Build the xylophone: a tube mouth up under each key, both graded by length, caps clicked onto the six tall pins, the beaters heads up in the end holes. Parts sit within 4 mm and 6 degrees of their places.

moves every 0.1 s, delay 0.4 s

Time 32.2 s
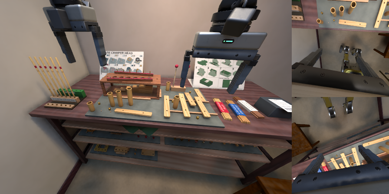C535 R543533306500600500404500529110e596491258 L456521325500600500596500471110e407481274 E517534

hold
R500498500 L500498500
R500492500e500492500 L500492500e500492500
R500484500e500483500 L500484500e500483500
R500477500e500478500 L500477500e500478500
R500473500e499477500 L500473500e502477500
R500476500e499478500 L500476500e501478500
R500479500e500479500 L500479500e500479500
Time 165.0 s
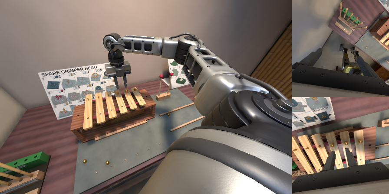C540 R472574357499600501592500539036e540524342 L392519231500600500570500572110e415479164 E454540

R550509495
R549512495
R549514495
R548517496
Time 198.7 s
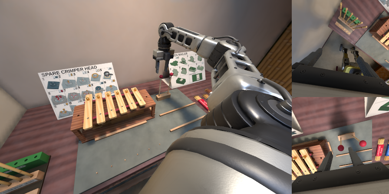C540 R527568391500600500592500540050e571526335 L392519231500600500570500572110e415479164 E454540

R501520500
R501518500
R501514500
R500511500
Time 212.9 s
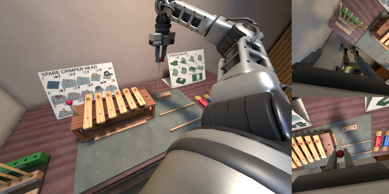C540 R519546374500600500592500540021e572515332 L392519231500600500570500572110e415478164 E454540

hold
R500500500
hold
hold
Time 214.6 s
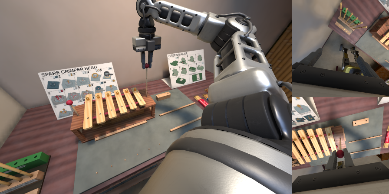C540 R503549361500600501592500540021e568512334 L392519231500600500570500572110e415479164 E454540

R501537500
R501543500
R500542500
R500536500
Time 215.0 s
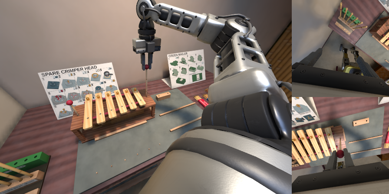C540 R503551361500600501592500540021e568513334 L392519231500600500570500572110e415479164 E454540

R500525500
R500515500
R500507500
hold
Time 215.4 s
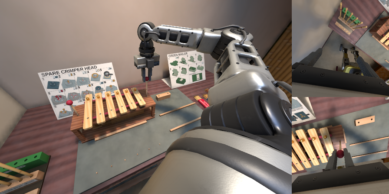C540 R503569361500600501592500540021e570519334 L392519231500600500570500572110e415479164 E454540

hold
hold
R501502500499500500519
hold
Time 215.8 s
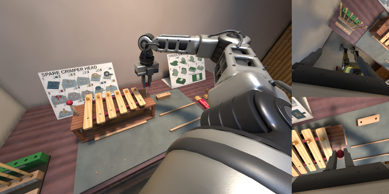C540 R503576361500600501592500540021e570521335 L392519231500600500570500572110e415479164 E454540

R500502500
hold
R500493500
R500480499e501491498
R504471491
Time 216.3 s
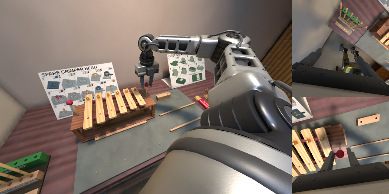C540 R503576361500600500592500540040e570521334 L392519231500600500570500572110e415479164 E454540

R510469477
R515474465
R518480458
R518486460500500500530
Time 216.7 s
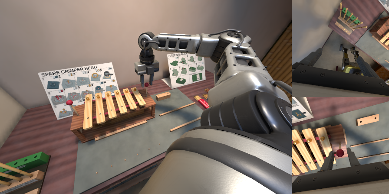C540 R503573361500600500592500540040e570520334 L392519231500600500570500572110e415479164 E454540

R514491468
R509495480
R504498491
R501499498
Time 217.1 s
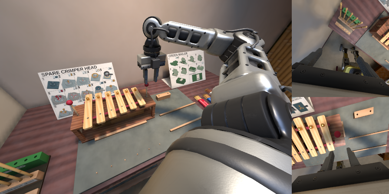C540 R508562350500600501592500540040e578521330 L392519231500600500570500572110e415479164 E454540

hold
hold
hold
hold
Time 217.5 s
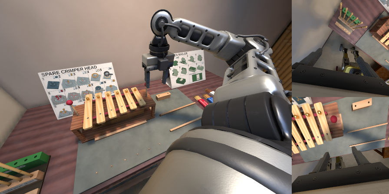C540 R513559339499600501592500540070e582524328 L392519231500600500570500572110e415479164 E454540

hold
hold
hold
hold
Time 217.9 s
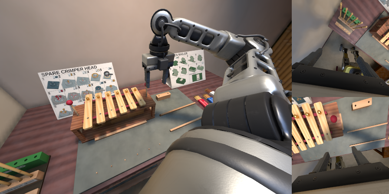C540 R513558339500600501592500540070e582524328 L392519231500600500570500572110e415479164 E454540

hold
hold
hold
hold
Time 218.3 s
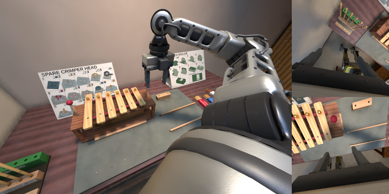C540 R513558339500600501592500540070e582524328 L392519231500600500570500572110e415479164 E454540

done
